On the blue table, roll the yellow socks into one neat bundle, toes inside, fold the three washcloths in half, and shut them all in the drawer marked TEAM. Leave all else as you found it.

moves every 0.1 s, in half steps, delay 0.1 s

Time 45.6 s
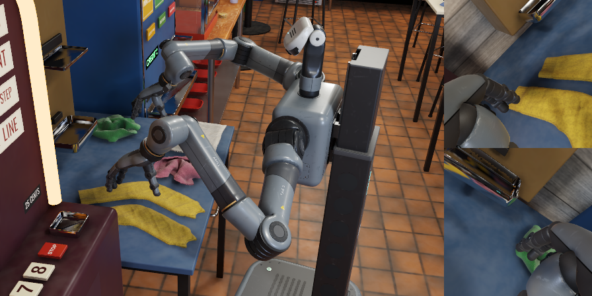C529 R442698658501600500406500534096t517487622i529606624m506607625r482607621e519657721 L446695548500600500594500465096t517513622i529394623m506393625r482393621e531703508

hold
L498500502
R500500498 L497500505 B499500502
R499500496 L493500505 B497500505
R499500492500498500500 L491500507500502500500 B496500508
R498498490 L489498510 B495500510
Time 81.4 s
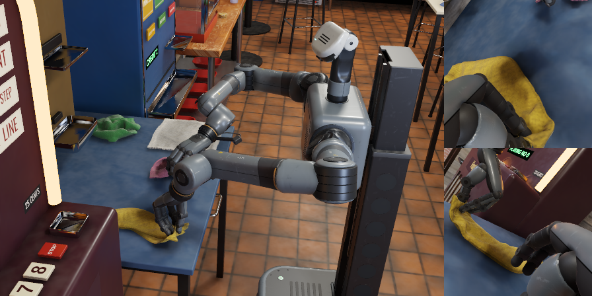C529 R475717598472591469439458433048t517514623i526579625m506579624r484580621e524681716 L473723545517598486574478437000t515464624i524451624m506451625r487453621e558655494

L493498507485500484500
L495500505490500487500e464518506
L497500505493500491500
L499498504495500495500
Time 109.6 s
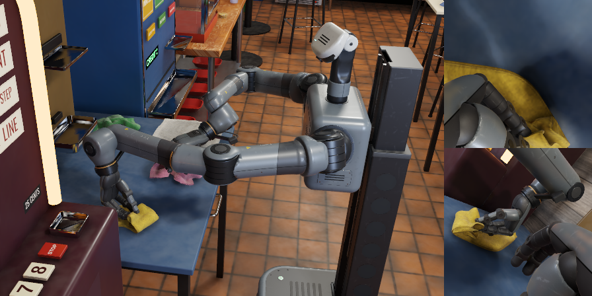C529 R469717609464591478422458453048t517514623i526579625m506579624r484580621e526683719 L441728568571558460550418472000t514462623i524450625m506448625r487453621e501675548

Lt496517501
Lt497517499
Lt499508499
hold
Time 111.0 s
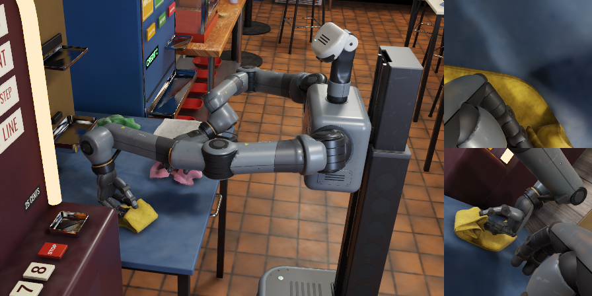C529 R469717609464591478422458453048t517514623i526579625m506579624r484580621e526683719 L437727570571558460550418471002t510484622i522471614m506460619r487453621e499675559

L481488509504498512500
L483484509509498519500
L486482504511498520500
L489478506511496518500
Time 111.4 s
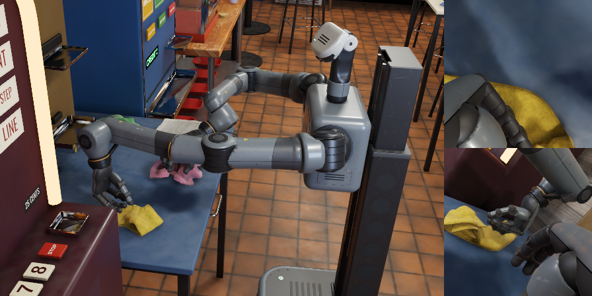C529 R469717609464591478422458453048t517514623i526579625m506579624r484580621e526683719 L433724573566566464558425469002t510484622i522471614m506460619r487453621e500673553

L491482506508496515500
L495488505506498511500
L498494502
L500496500
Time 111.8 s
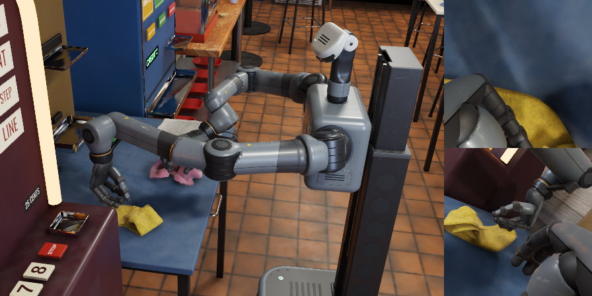C529 R469717609464591477422458453048t517514623i526579625m506579624r484580621e526683719 L431721574560574469566433466002t510484622i522471614m506460619r487453621e501672547

hold
hold
hold
L502494498503500506500t507484501i501489505m500486504r499488500e506492477
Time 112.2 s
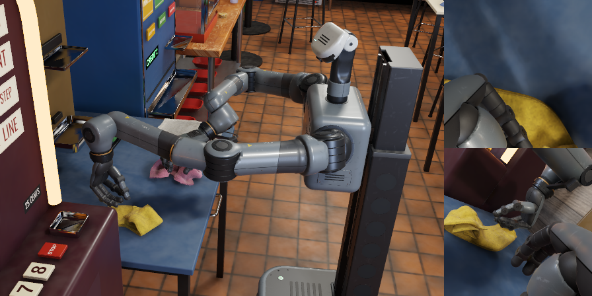C529 R469717609464591478422458453048t517514623i526579625m506579624r484580621e526683719 L431721574559574469566433466002t510484622i522471614m506460619r487453621e501672547

L505486495506502511500t507490501i503464510m500474505r498478501e513490453
L511476490509502517500t506498501i503461510m500470505r498478500e522490434
L515474490511502520500t502510500i504460506m500475502r498480500
L518470487514502526500t501516500i502477501m500480500r498483499
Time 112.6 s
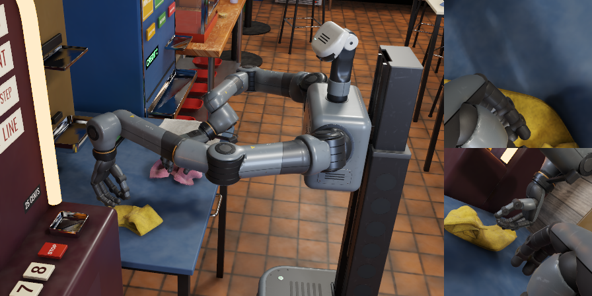C529 R469717609464591478422458453048t517514623i526579625m506579624r484580621e526683719 L432718573552581472572442462024t516476624i525438624m506433625r486432622e505670534

L524472486517502528500t500513500i502482500m500485500r499489500
L528480483517504530500r499491499
L529486481517504530500
L531492481517504528500
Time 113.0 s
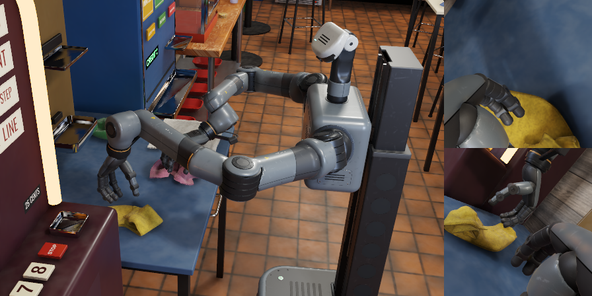C529 R469717609464591477422458453048t517514623i526579625m506579624r484580621e526683719 L437713570532593482581464455058t516491624i527416625m506416625r484417621e518670515

L533498481517504528500
L537504480517504528500
L541506477519504527500
L541510477516504526500
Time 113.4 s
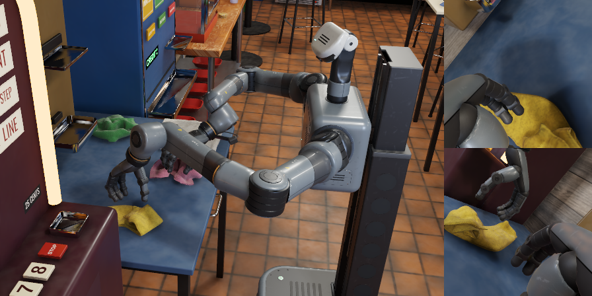C529 R469717609464591477422458453048t517514623i526579625m506579624r484580621e526683719 L442713566513599492585485450060t516491624i527415625m506415625r484415621e530669504

L539512480514504524500
L532512483511504518500
L522510488508502513500
L511508494
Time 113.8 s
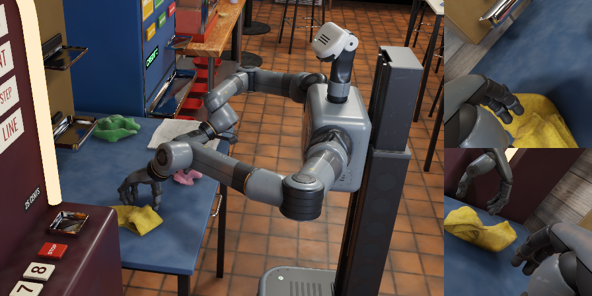C529 R469717609464591477422458453048t517514623i526579625m506579624r484580621e526683719 L451715562494600503584507447060t516491624i527415625m506415625r484415621e549663495

hold
hold
hold
L502504500500502500500t500498500i500502500m500502500r500502500
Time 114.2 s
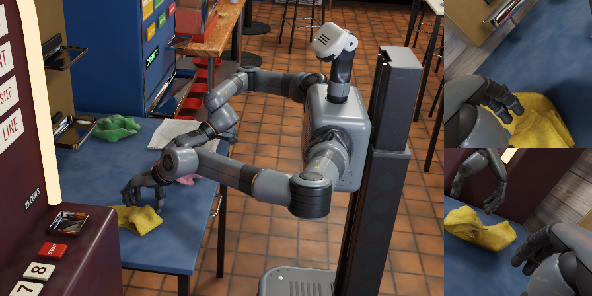C529 R469717609464591478422458453048t517514623i526579625m506579624r484580621e526683719 L451716562493600504584509447060t516491624i527415625m506415625r484415621e550662495

L504510499t501495500i500501500m500501500
L506516499500502500500t501488499i500505499m500503499
L506522499500504500500t500499500i500500499m500501500
L506526499500504502500i500501500m500501500
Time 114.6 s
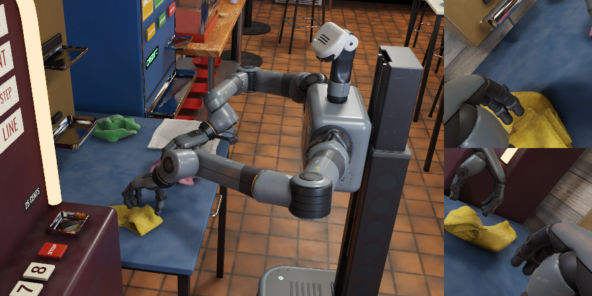C529 R469717609464591478422458453048t517514623i526579625m506579624r484580621e526683719 L452718562493600505584509446054t517487624i527417625m506416625r484417621e550663495

L504530499502504502500
L504532499
L502530500
L500528500
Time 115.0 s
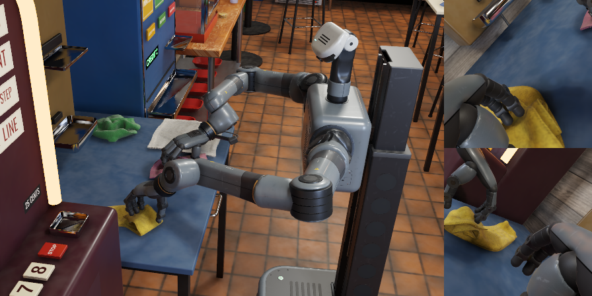C529 R469717609464591478422458453048t517514623i526579625m506579624r484580621e526683719 L453724561492600506582510444054t517488624i527417625m506417625r484417621e550664494

L500526500
L500520500
L500514500
hold
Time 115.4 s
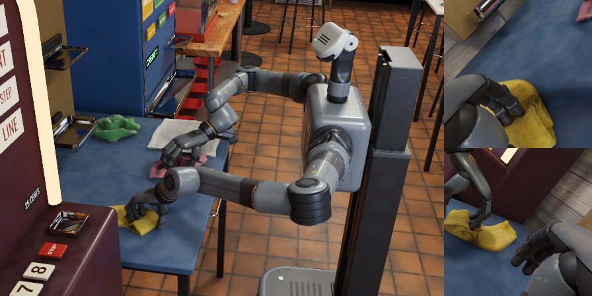C529 R469717609464591478422458453048t517514623i526579625m506579624r484580621e526683719 L453729562492599506582510444054t516488624i527418625m506417624r484417621e550666494

hold
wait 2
L502506498498500498500
L500508500t500495500i500505500m500505500r500505500
L498508500500500500500
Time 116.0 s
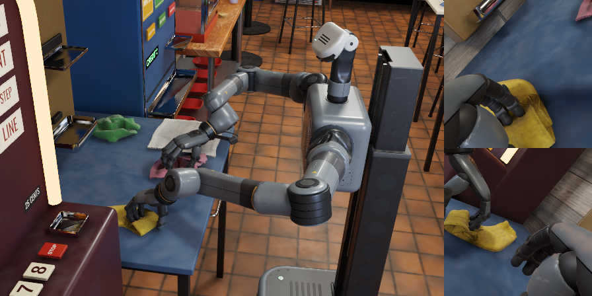C529 R469717609464591478422458453048t517514623i526579625m506579624r484580621e526683719 L453730562491599506582511444053t517488624i527418625m506418624r484418621e550667494

L496508501502500502500i500505500r500505500
L496508501t500496500i500505500m500505500r500505500
L496508503500500500500t500496500i500505500r500505500
L496508503500500500500t500496500i500505500m500504501r500505500
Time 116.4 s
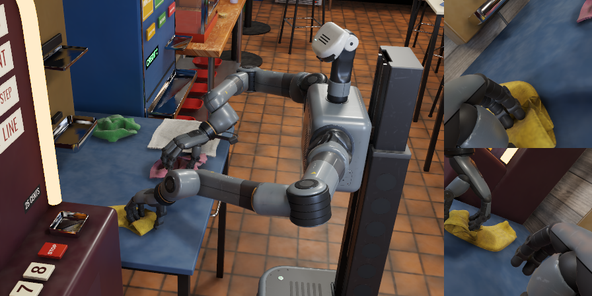C529 R469717609464591478422458453048t517514623i526579625m506579624r484580621e526683719 L452730562489599507581513444042t517482624i526424625m506424624r485424621e549667494

L496508501502498500500t500496500i500505500m500504501r500504500
L496508501502498502500t500496500i500505500m500504501r500504500
L496508503500500502500t500496500i500505500m500505500r500504500
L496508503502500502500t500496500i500505500m500505500r500504500
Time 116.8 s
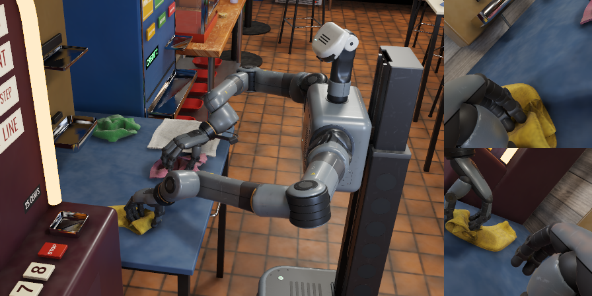C529 R469717609464591478422458453048t517514623i526579625m506579624r484580621e526683719 L451730563487599509581516444034t517479624i526428625m506428625r485429621e549668494

L496508501502500502500t500495500i500505500m500505500r500504500
L496508501503500504500t500495500i500505500m500504500r500504500
L496508503503500504500t500495500i499505500m500504500r500504500
L496508501503500504500t500495500i499505500m500504501r500504500
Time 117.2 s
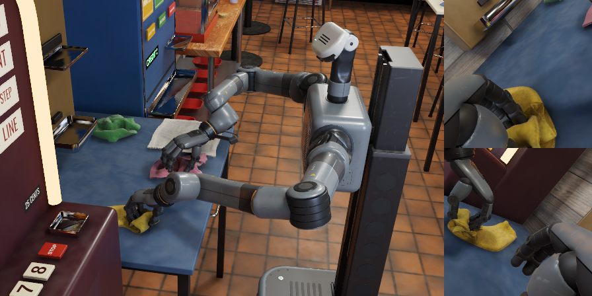C529 R469717609464591478422458453048t517514623i526579625m506579624r484580621e526683719 L450730564483598511581521445022t517473624i525435625m506434624r486434621e549669494

L498508500503500504500t500495500i499506500m500504501r500504500
L500508500502500502500t500494500i499506500m500504501r500504500
Lt500494500i499506500m500505500r500504500
L500510498t500494500i499507500m500506500r500504500
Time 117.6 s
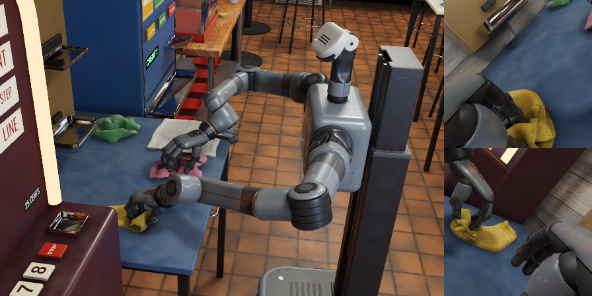C529 R469717609464591478422458453048t517514623i526579625m506579624r484580621e526683719 L449729564480597513580524445014t516469624i525439625m506438625r486438621e550669494

Lt500493499i499508499m500506499r500504500
Lt500492499i499509499m500501499r500504500
Lt500492499i500504498r500505500
Lt501491497i499508497m500503499r501507500
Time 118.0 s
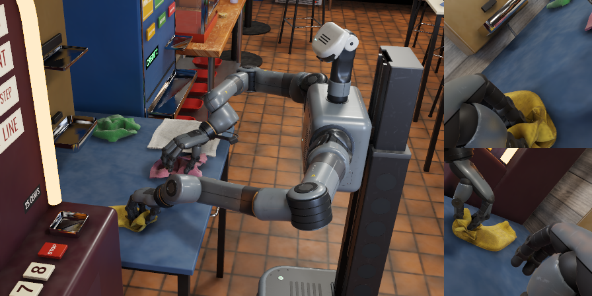C529 R469717609464591478422458453048t517514623i526579625m506579624r484580621e526683719 L449729564480597514580524445007t516465624i524442626m506441625r486442621e550669494

Lt503479492i499516494m500508498r501508500
Lt505469485i498523491m500512496
Lt505467483i498524489m500512495
hold
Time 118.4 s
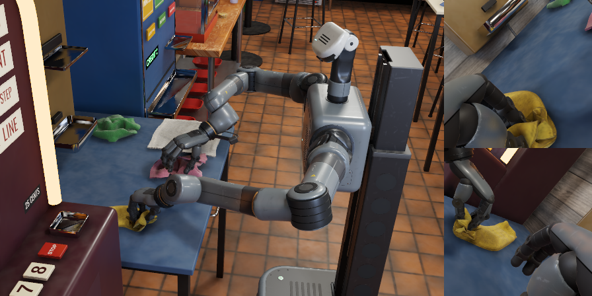C529 R469717609464591478422458453048t517514623i526579625m506579624r484580621e526683719 L449729564480597514580524445002t516462623i524444626m506443624r487450621e550669494

hold
Lt505467484
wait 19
L502510498
L504506497500498498500
L507500495497496496500
L511492494497494494500
L514484496497494492500
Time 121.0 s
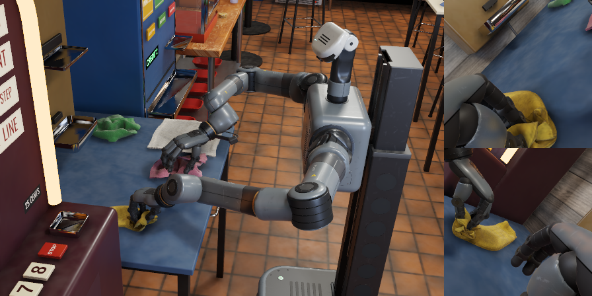C529 R469717609464591478422458453048t517514623i526579625m506579624r484580621e526683719 L450729564481597513581523446002t516462623i524444626m506443624r487450621e550669494

L515480496494494489500
L515480496492492487500i498523490
L515482496489492483500
L518484497489492480500
